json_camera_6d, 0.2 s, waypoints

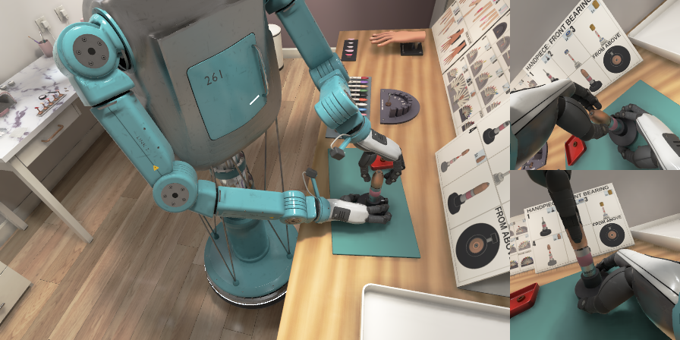R 301 87 836, 68 -14 72, 71 34 -61, 67, tips 17 14 125, 22 91 128, 5 101 126. L 296 17 755, 14 70 70, -98 1 19, 31, tips 15 -24 124, 24 -70 126, 6 -70 125. Base. Camera 719, -14 -69 -71
{"right": {"position": [0.301, 0.087, 0.836], "rotation": [0.162, -0.929, -0.333, 0.711, 0.344, -0.614], "gripper": 0.067, "thumb": [0.017, 0.014, 0.125], "index": [0.022, 0.091, 0.128], "middle": [0.005, 0.101, 0.126]}, "left": {"position": [0.296, 0.017, 0.755], "rotation": [-0.123, 0.718, -0.685, -0.982, 0.011, 0.188], "gripper": 0.031, "thumb": [0.015, -0.024, 0.124], "index": [0.024, -0.070, 0.126], "middle": [0.006, -0.070, 0.125]}, "base": [0.000, 0.000, 0.000]}

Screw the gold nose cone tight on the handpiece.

{"right": {"position": [0.301, 0.088, 0.836], "rotation": [0.173, -0.925, -0.338, 0.713, 0.354, -0.605], "gripper": 0.052, "thumb": [0.020, 0.043, 0.118], "index": [0.018, 0.082, 0.128], "middle": [0.007, 0.079, 0.125]}, "left": {"position": [0.295, 0.017, 0.756], "rotation": [-0.092, 0.723, -0.685, -0.986, 0.031, 0.166], "gripper": 0.031, "thumb": [0.015, -0.024, 0.124], "index": [0.024, -0.070, 0.125], "middle": [0.006, -0.069, 0.125]}, "base": [0.000, 0.000, 0.000]}
